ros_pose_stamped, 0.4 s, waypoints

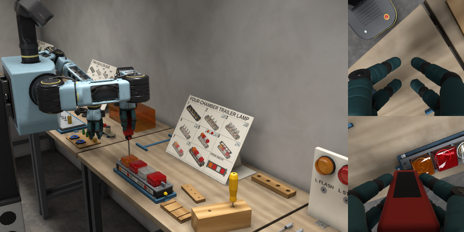R 420 13 1067, 0 -2 -100, -20 -98 2, 34, tips 19 -25 130, 19 26 131, -19 26 131, -19 -25 130. L 332 205 971, 0 0 -100, 52 85 0, 13, tips 18 14 131, 19 -15 131, -19 -14 131, -19 15 131. Base. Camera -158 -1502 1666, 44 83 -33, 88 -47 -1
right_pose: {position: {x: 0.4204, y: 0.0135, z: 1.0666}, orientation: {x: 0.995, y: -0.102, z: 0.000, w: 0.008}}
right_gripper: {position: 0.0341}
right_thumb: {thumb_x: 0.0189, thumb_y: -0.0247, thumb_z: 0.1296}
right_index: {index_x: 0.0186, index_y: 0.0256, index_z: 0.1305}
right_middle: {middle_x: -0.0186, middle_y: 0.0257, middle_z: 0.1306}
right_ring: {ring_x: -0.0186, ring_y: -0.0251, ring_z: 0.1303}
left_pose: {position: {x: 0.3319, y: 0.2053, z: 0.9712}, orientation: {x: -0.270, y: -0.963, z: 0.000, w: 0.000}}
left_gripper: {position: 0.0130}
left_thumb: {thumb_x: 0.0184, thumb_y: 0.0144, thumb_z: 0.1314}
left_index: {index_x: 0.0186, index_y: -0.0147, index_z: 0.1313}
left_middle: {middle_x: -0.0186, middle_y: -0.0143, middle_z: 0.1309}
left_ring: {ring_x: -0.0186, ring_y: 0.0147, ring_z: 0.1309}
base: {forward: 0.0000, left: 0.0000, turn_left: 0.000}

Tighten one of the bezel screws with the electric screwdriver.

right_pose: {position: {x: 0.4197, y: 0.0132, z: 1.0601}, orientation: {x: 0.995, y: -0.101, z: 0.000, w: 0.009}}
right_gripper: {position: 0.0190}
right_thumb: {thumb_x: 0.0184, thumb_y: 0.0084, thumb_z: 0.1135}
right_index: {index_x: 0.0196, index_y: -0.0244, index_z: 0.0955}
right_middle: {middle_x: -0.0176, middle_y: -0.0243, middle_z: 0.0956}
right_ring: {ring_x: -0.0176, ring_y: 0.0238, ring_z: 0.0964}
left_pose: {position: {x: 0.3314, y: 0.2053, z: 0.9714}, orientation: {x: -0.270, y: -0.963, z: -0.001, w: 0.001}}
left_gripper: {position: 0.0129}
left_thumb: {thumb_x: 0.0184, thumb_y: 0.0151, thumb_z: 0.1315}
left_index: {index_x: 0.0186, index_y: -0.0147, index_z: 0.1314}
left_middle: {middle_x: -0.0186, middle_y: -0.0144, middle_z: 0.1308}
left_ring: {ring_x: -0.0186, ring_y: 0.0140, ring_z: 0.1309}
